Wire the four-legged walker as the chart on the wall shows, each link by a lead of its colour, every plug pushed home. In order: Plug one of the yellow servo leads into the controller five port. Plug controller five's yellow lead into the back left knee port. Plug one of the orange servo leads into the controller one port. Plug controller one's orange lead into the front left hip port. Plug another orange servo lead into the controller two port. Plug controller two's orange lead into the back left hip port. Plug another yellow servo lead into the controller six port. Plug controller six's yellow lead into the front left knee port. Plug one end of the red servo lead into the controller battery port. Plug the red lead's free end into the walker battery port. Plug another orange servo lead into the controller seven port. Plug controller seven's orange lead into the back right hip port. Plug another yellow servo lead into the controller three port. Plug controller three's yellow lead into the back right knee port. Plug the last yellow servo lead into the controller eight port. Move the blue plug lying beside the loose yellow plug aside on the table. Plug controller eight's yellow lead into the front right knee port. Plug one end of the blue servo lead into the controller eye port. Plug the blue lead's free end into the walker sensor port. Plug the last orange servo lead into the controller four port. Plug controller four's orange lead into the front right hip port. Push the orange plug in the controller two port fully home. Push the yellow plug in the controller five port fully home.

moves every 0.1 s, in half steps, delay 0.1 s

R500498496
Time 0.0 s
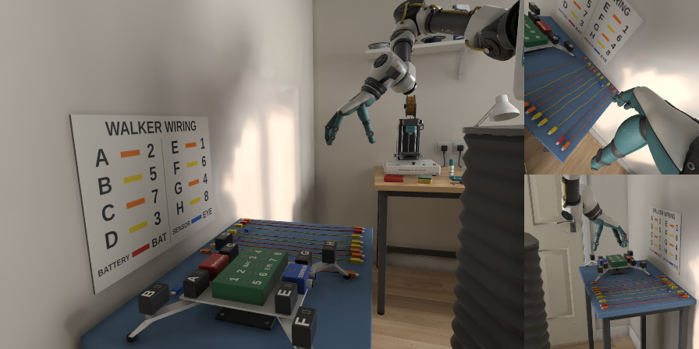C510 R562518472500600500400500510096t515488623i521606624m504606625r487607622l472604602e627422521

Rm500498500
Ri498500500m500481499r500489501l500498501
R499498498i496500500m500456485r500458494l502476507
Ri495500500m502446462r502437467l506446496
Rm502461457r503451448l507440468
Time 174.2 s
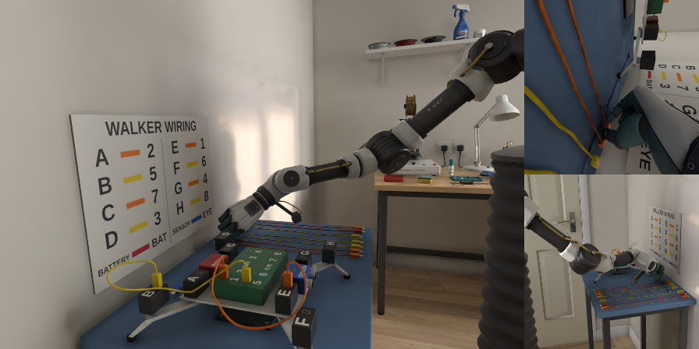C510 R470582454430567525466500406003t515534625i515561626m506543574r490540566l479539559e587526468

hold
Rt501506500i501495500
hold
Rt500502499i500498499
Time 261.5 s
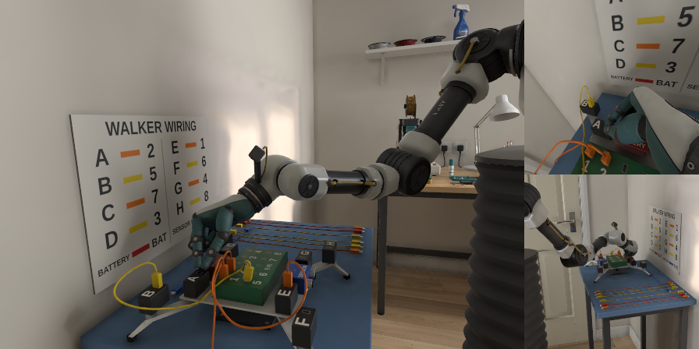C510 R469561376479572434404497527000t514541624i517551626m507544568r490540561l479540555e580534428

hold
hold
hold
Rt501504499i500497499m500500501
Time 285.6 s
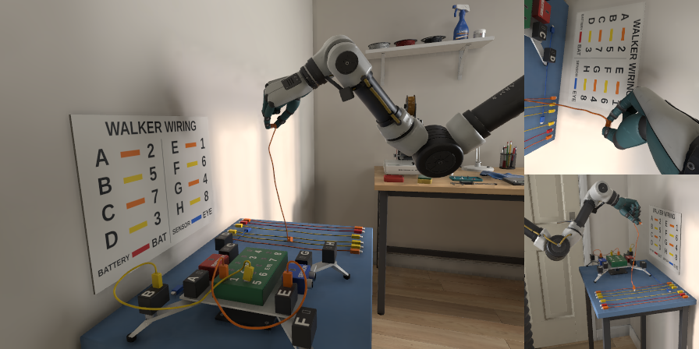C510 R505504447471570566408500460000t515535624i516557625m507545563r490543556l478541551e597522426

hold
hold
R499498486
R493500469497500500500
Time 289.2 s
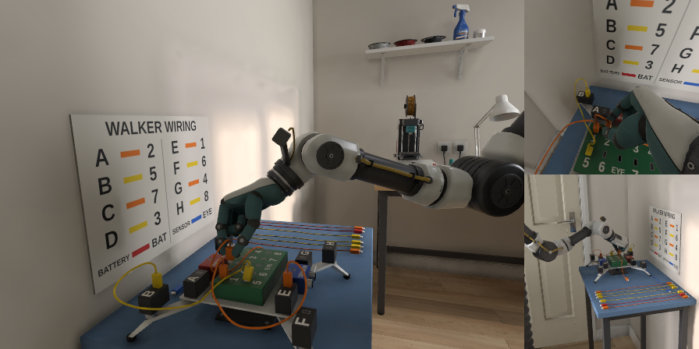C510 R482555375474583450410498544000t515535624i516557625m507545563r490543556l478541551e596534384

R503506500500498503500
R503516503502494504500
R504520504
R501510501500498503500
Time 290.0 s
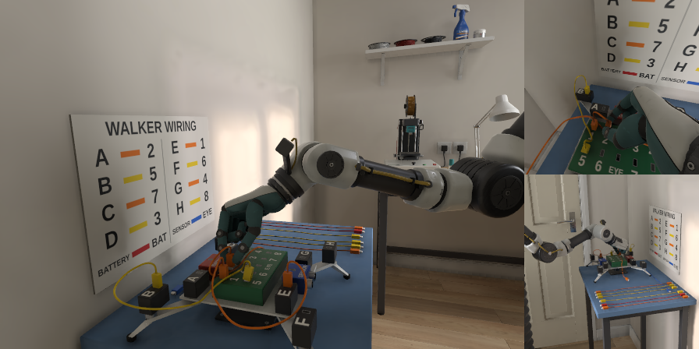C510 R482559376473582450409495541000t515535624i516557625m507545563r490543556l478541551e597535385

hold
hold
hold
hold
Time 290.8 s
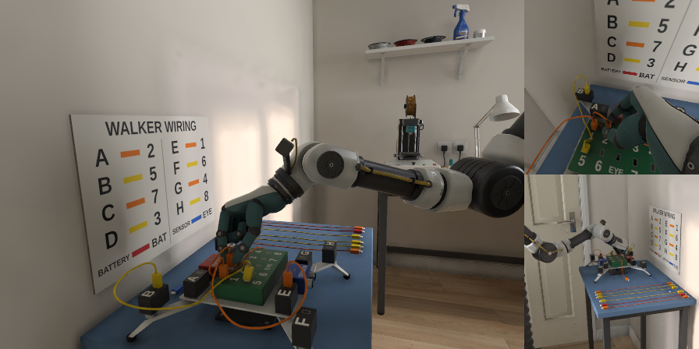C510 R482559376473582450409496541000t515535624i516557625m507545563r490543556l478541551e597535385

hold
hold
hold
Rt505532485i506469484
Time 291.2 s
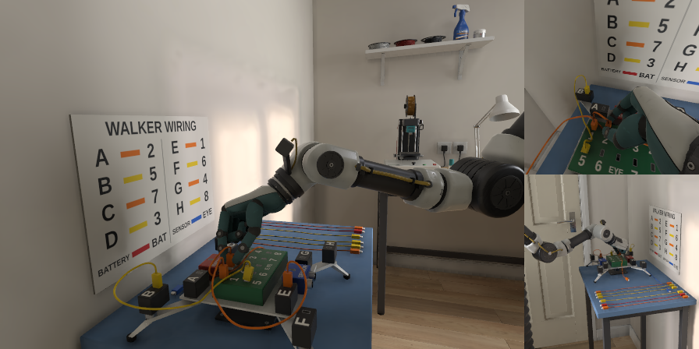C510 R482559376473582450409496541000t515535624i516557625m507545563r490543556l478541551e597535385

R503500497t505533483i506468482
R503504497500496500500
R503508497500492500500t505533483i506467482
R504512498500490500500t505533484
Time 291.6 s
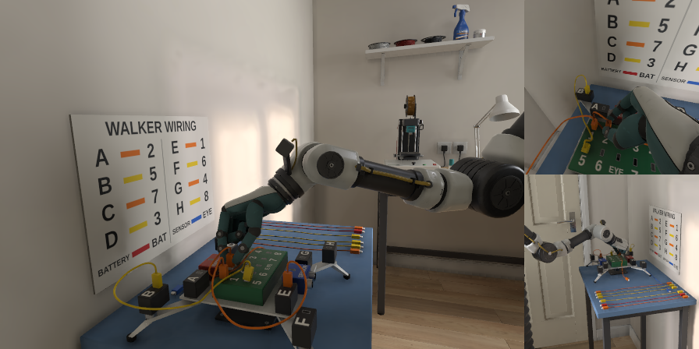C510 R482559376474582449409495540000t515536624i517557626m507545563r490543556l478541551e597535386

R504516498501490499500
R504520498501490499500
R504522498500492497500
R506524500
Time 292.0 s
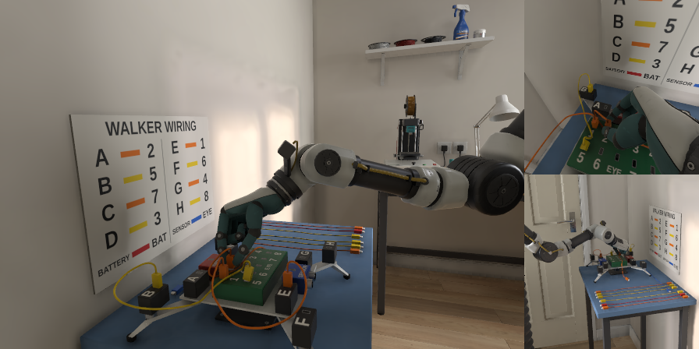C510 R482560376476582448406495534000t516536624i517557626m507545563r490543556l478541551e596534387

R506526497
R506526497
hold
hold
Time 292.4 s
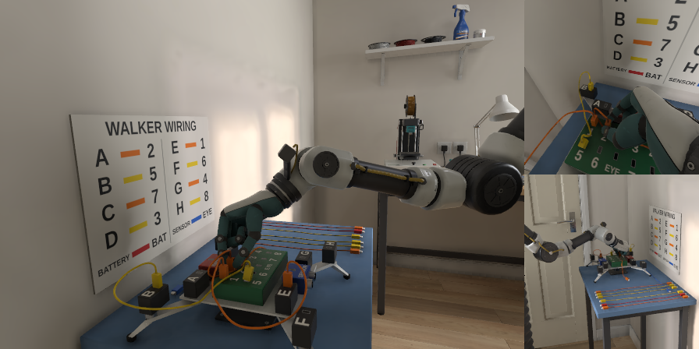C510 R482561376477582447406495533000t517536624i517557626m507545563r490543556l478541551e596534388

hold
hold
hold
hold
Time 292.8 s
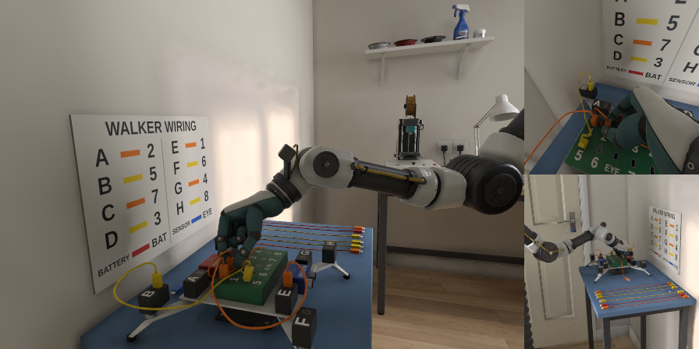C510 R482561376477582447406495533000t517536624i517557626m507545563r490543556l478541551e596534388

R504508496t501529487i505469484
R504500496t500514495i502485494
R503498497t500499500i500500499
R503498497t501497500i500502500
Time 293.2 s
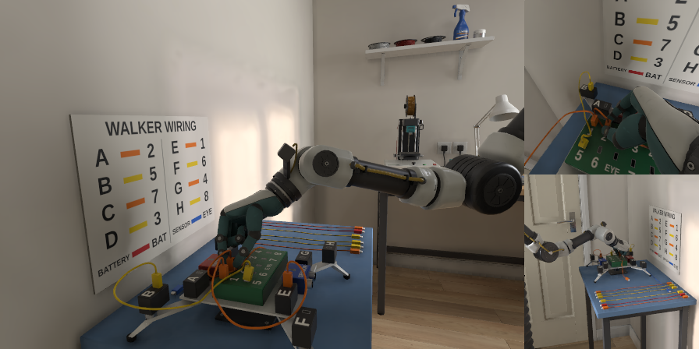C510 R482561376478582447406496533001t517536624i517558626m507545563r490543556l478541551e596534388

R504488501t501496500i500504500
R506476511503500500500t499495500i499505500m500500502r500499502l500499501
R511462538508500497500t498497500i498504499m500499507r500498506l501498505
R519460564514502491500i499502500m500500505r500499504l501499504
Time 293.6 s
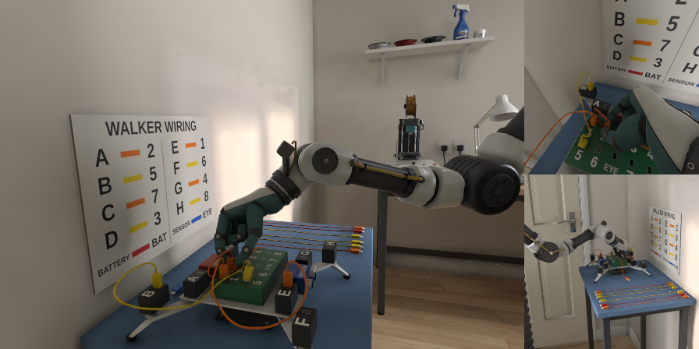C510 R483559377478582448406496533007t517531624i516562626m507545563r490543556l478541551e596534389

R527466585521504486500m500500503r500497504l501499506
R532478595525506485500i500499500m499498504r500498504
R536488596529506483500m499498504l500499504
R542494593530508482500l500500502
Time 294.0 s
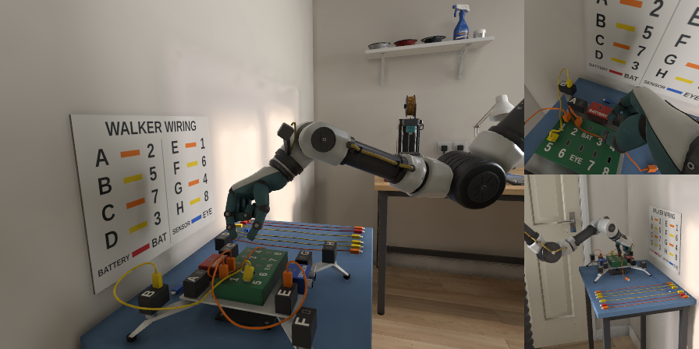C510 R489554396485591462406500535008t516530624i515564626m506543570r490539563l479539558e596533399

R547498587530508479500m500501502r500500502
R550500584530506479500
R554498580533506479500m500501502r500501501
R560500574533506479500r500501501
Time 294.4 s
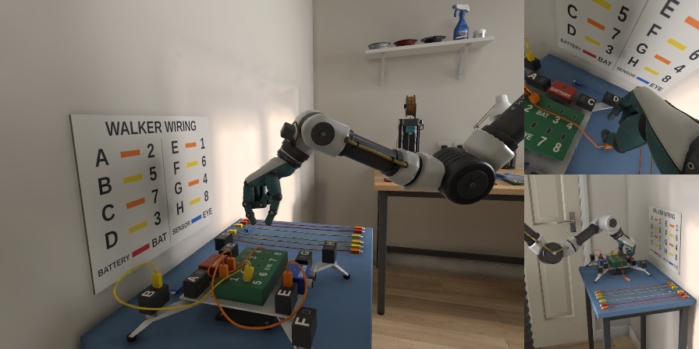C510 R498554415497598482409504540009t515530624i515564625m506543573r490539565l478539560e598533406

R565498565533508479500
R569498561530508479500
R577494555532508478500
R584494550532506478500
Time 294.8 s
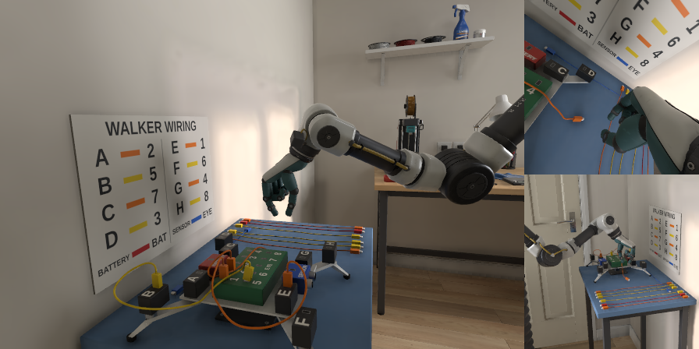C510 R510555428509600501411507546009t515530624i515564625m506543574r490540566l478539560e601534409

R589492545532506478500
R597492543530508479500
R599490537527508479500
R600490533527508479500
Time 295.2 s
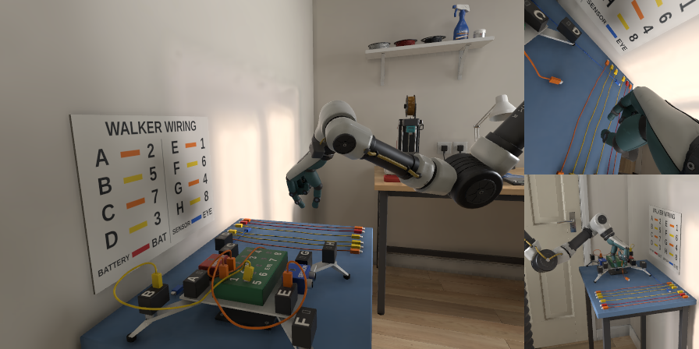C510 R528553439524595522415510552009t515530624i515564625m506543574r490540566l478539560e610538413

R602488529526506481500
R601488526523506484500
R587488521517504488500
R563490515508502491500
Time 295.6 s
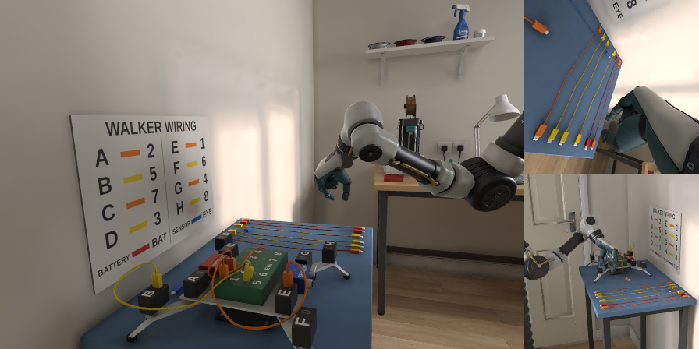C510 R551551447538585537419510558009t515530624i515564625m506543574r490540566l478539560e625542421

R534494507
hold
hold
hold
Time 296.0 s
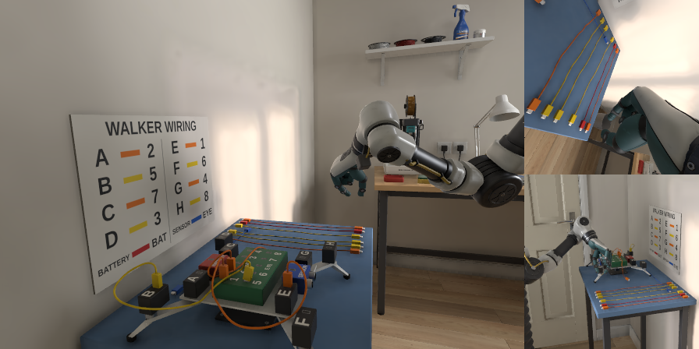C510 R557550449540583539420511559009t515530624i515564625m506543574r490540566l478539560e628541424

hold
hold
R499498499
hold
hold
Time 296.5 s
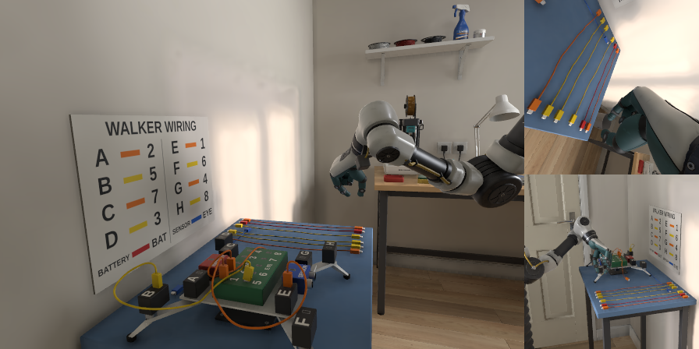C510 R557550449540583539420511559009t515530624i515564625m506543574r490540566l478539560e628541424

hold
B500499503
B500495512
B501490525
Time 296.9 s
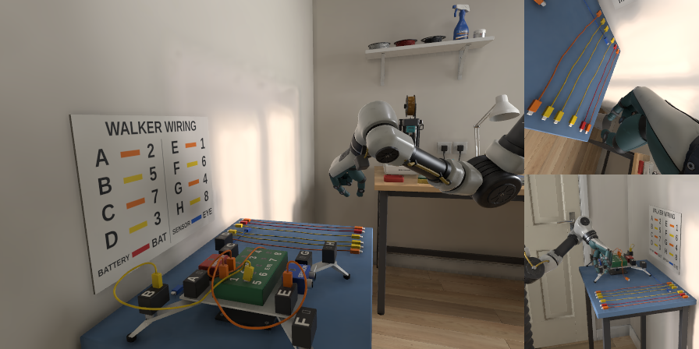C510 R555550448540583539419511558009t515530624i515564625m506543574r490540566l478539560e627541424

B501484538
B502479550
B502475561
B503472569
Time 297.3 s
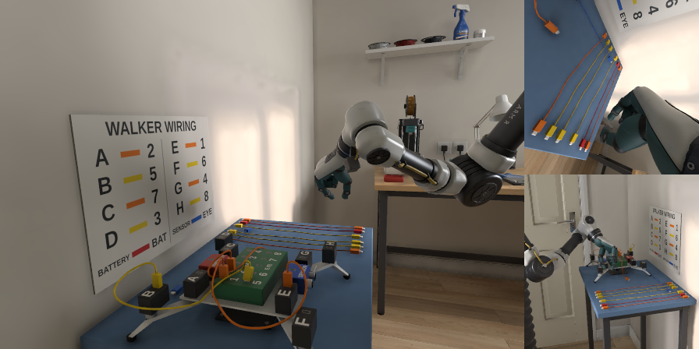C510 R543550442535583543413511548009t515530624i515564625m506543574r490540566l478539560e618541427

B503469576
B503468578
B503467580
B504468579
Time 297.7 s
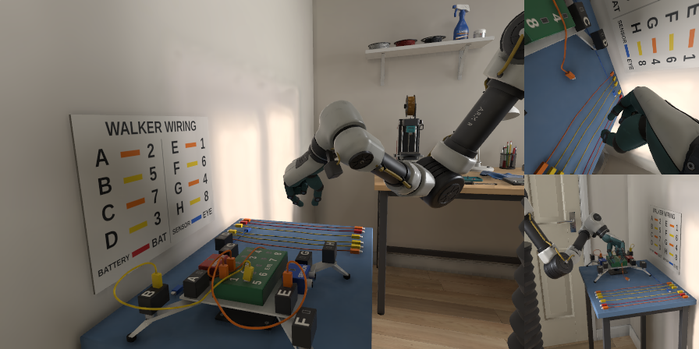C510 R518551425523583551404511525009t515530624i515564625m506543574r490540566l478539560e593541428

B504469574
B503472568
B502476559
R503496497501500502500 B501480549
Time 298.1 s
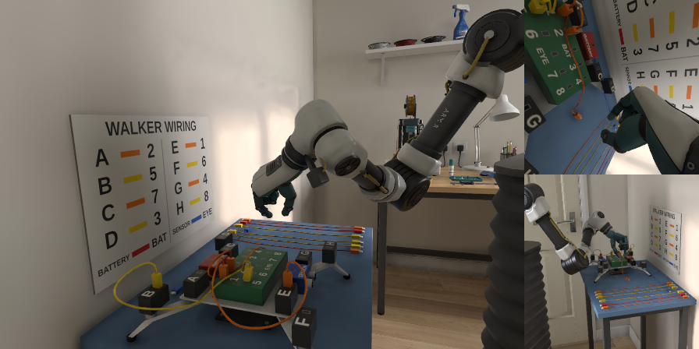C510 R502551409514583554401512508009t515530624i515564625m506543574r490540566l478539560e578541425

B501485536
B501490524
B500496511
hold
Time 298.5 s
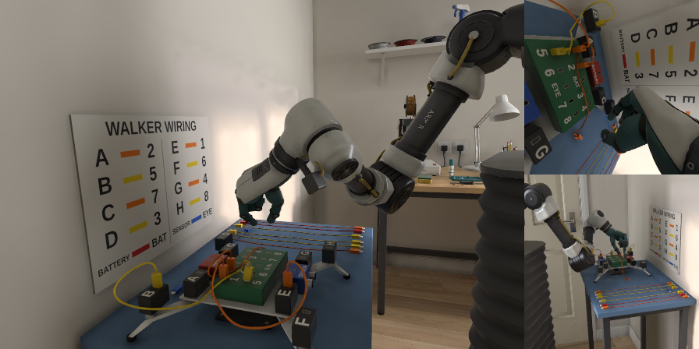C510 R496551399508583555401511498009t515530624i515564625m506543574r490540566l478539560e568541422

R504494499
hold
hold
hold
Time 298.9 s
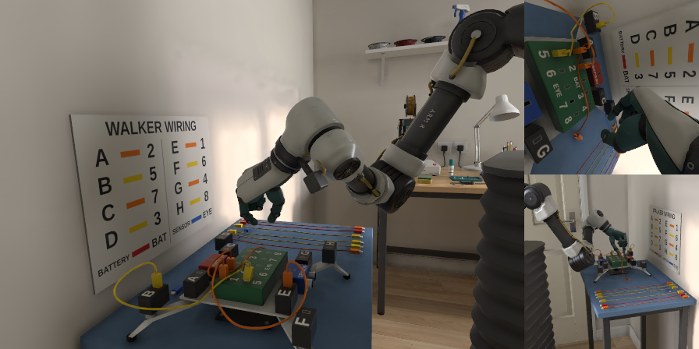C510 R496550399508583555401511499009t515530624i515564625m506543574r490540566l478539560e568541422

hold
hold
hold
R506510513
R512526530
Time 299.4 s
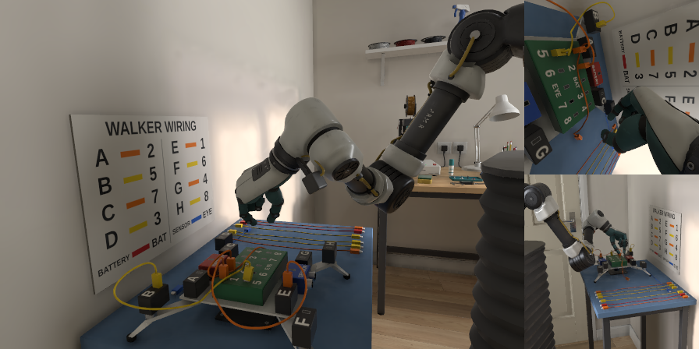C510 R496550399508583555401511499009t515530624i515564625m506543574r490540566l478539560e568541422

R519540551
R523546559500502502500
R520552555500500502500
R516556544500498500500
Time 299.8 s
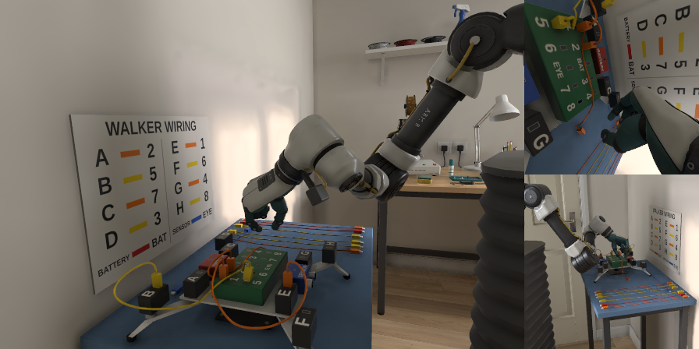C510 R499559410508583556401510499009t515530624i515564625m506543574r490540566l478539560e572536442

R511546525
R506532509
R500514500500498500500
hold
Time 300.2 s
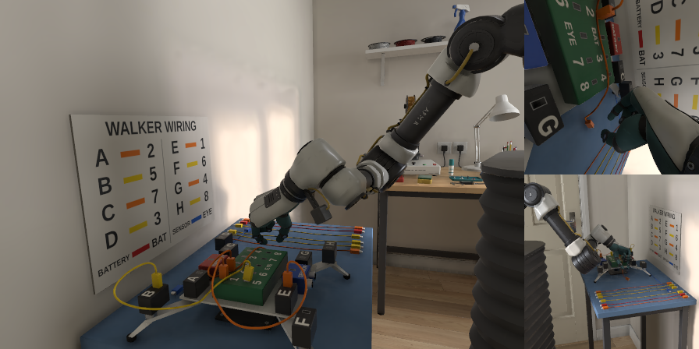C510 R501568415508583556401511498009t515530624i515564625m506543574r490540566l478539560e576535447

hold
R502498498
hold
R502512502498500498500
R502536510495498495500
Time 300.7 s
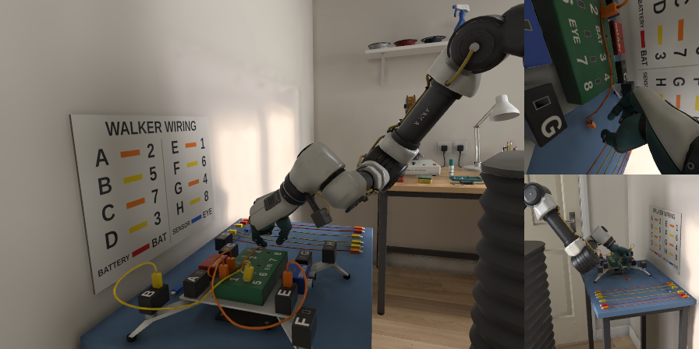C510 R501569415507583555401511497009t515530624i515564625m506543574r490540566l478539560e576535447

R502552514495496493500
R502548512
R501536506
R502522502
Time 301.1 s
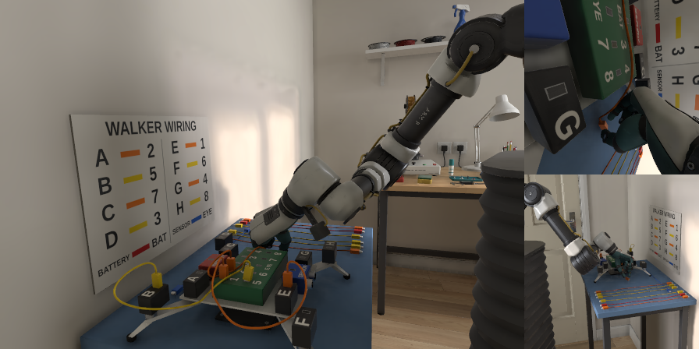C510 R501578417510584553401514495009t515530624i515564625m506543574r490540566l478539560e578534449

R502512500
R502504500
R502502500500500498500
hold
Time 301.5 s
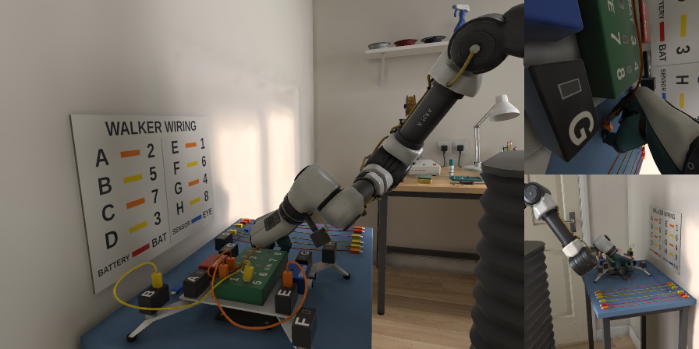C510 R501581417509584553401514495008t515530624i515564625m506543574r490540566l478539560e579535449

hold
Rt500503500i501496500
R502502500
Rt500503500i501495500
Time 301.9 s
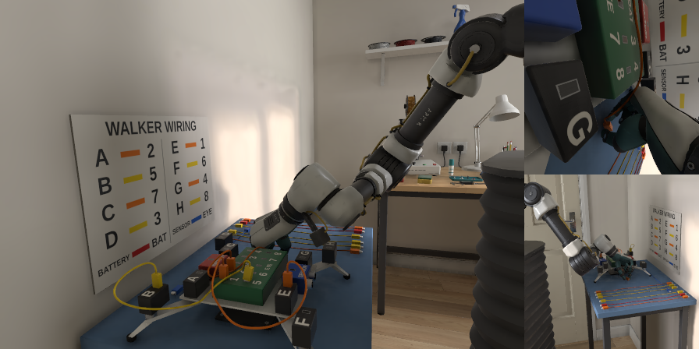C510 R501580417509584553401514495006t516532624i515562626m506543574r490540566l478539560e579535449

Rt500503501i501494500
Ri501494500
Rt499504500i501493499
Rt499506499i501492499
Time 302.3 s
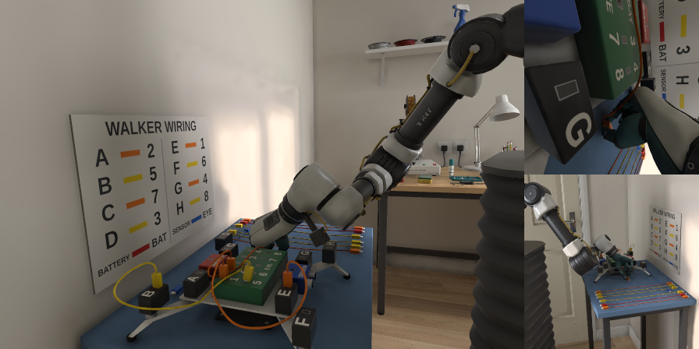C510 R501580417509584553401514495001t516534625i516559626m506543574r490540566l478539560e579535449

Rt500502500i501495500
Rt501507498i501493497m500500499r500500499
Rt501513495i502487494m500500497r500500497l501500497
Rt502517493i503484492
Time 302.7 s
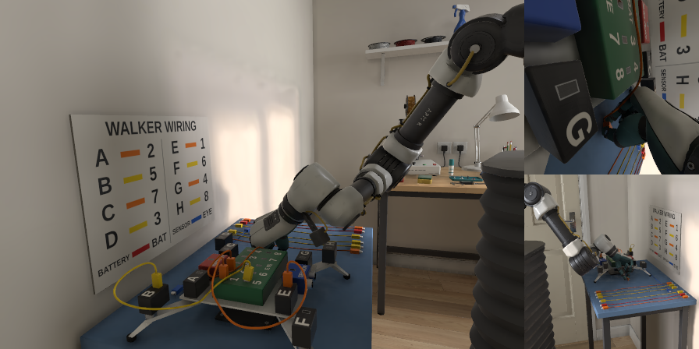C510 R501581417509584553401514495000t515536625i516556626m506543573r490540566l479539559e579535449

Rt502516494i503484494m500500497r500500497
Rm500500497r500500497l501500497
Rm500500497
Rm500500497r500500497l500500498
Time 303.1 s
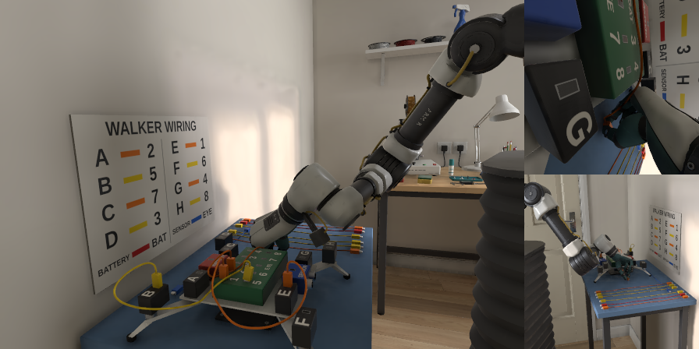C510 R501581417509584553401514495000t516537624i516556626m506544569r490540561l479539555e579535449

Rm500500497r500501497l500500498
R504494497
R504482497m500500497r500501498l500501498
R502456489496498499500t501513496i502487495m500500497r500501498
R500426476492494499500t501508498i501491497
